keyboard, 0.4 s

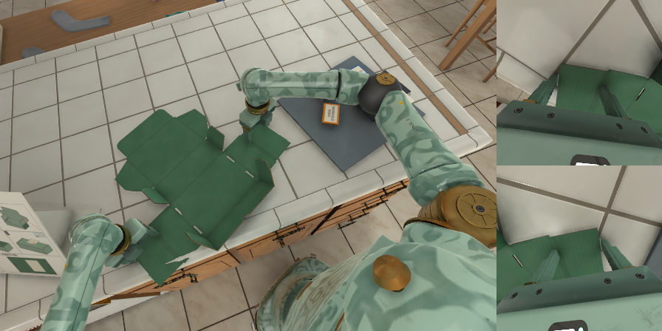R -7 714 459, -2 100 -2, 67 3 74, 81. L -327 713 96, 3 100 4, 66 -5 75, 79. Base. Camera 1648, -5 91 42, 100 5 0

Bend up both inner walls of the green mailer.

R> a6 r32 s7 k3 j3 x2 L> d5 r33 w6 i3 l2 x2
